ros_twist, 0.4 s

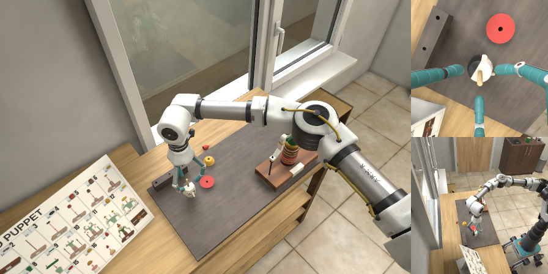R 691 -98 115, 0 0 -100, -100 9 0, 51, tips 0 -32 199, 27 16 199, -27 16 199. Base. Camera 232 157 950, 51 -40 -76, -68 -73 -7

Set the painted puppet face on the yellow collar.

twist: {linear: {x: 0.001, y: -0.001, z: -0.076}, angular: {x: 0.00, y: 0.01, z: 0.00}}
gripper: {position: 0.052}
thumb: {thumb_x: 0.000, thumb_y: 0.000, thumb_z: 0.000}
index: {index_x: 0.000, index_y: 0.000, index_z: 0.000}
middle: {middle_x: 0.000, middle_y: 0.000, middle_z: 0.000}
cmd_vel: {linear: {x: 0.000, y: 0.000}, angular: {z: 0.000}}
